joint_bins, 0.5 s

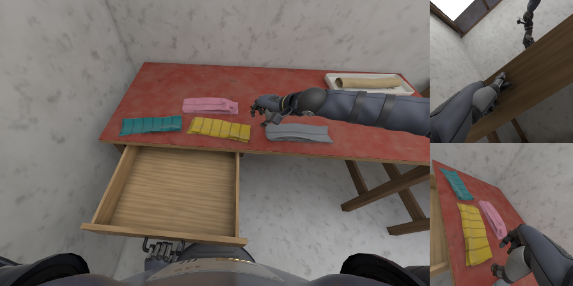R joints 90 54 -108 107 56 -31 39, 574 -162 921, 14 10 -98, 81 56 17, 22, tips 15 21 124, 15 72 125, 7 44 74, -10 40 66, -22 40 59. L joints -34 26 -48 78 -135 -79 148, 197 158 679, 87 -9 -49, -49 3 -87, 0, tips 64 -97 78, 23 -51 64, 5 -49 63, -12 -49 63, -29 -48 76. Torso joints 694. Base. Head 0 54. Camera 125 -1 1396, 58 0 -81, 0 -100 0

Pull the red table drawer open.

128 128 128 128 128 128 128 56 128 128 128 128 128 128 128 128 128 128 128 128 128 128 128 125 128 126 125 127 122 129 0 128 128 128 128 128 128 128 128 128 128 128 128 128 128 128 128 128 128 128 128 128
